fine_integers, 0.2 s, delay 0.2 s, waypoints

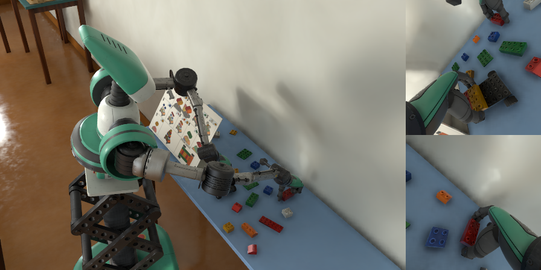R 688 -191 16, 0 -1 -100, 93 37 0, 74, tips 15 2 124, 23 91 125, 6 91 125, -10 40 66, -21 39 59. L 422 -53 55, -15 15 -98, -94 -33 9, 63, tips 15 -6 124, 24 -84 125, 7 -84 125, -10 -43 56, -22 -41 51. Base. Camera -26 -1215 1285, 24 74 -63, 96 -28 3
68786,-19118,1606,17645,25921,-155,7419,1474,200,12444,2324,9122,12537,600,9117,12518,-969,4005,6596,-2116,3889,5926,42210,-5330,5521,-25075,17997,3213,6294,1527,-569,12422,2378,-8364,12536,669,-8360,12491,-978,-4311,5567,-2160,-4132,5092,0,0,0

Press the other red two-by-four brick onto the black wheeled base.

68741,-19127,1711,17596,25928,-163,6036,1474,803,12443,2322,8321,12535,597,8315,12519,-975,4007,6611,-2107,3951,5857,43736,-3695,13521,-25196,17964,3162,7535,1528,-155,12426,2379,-9090,12537,673,-9087,12490,-975,-4083,6156,-2113,-3980,5570,12,29,-1
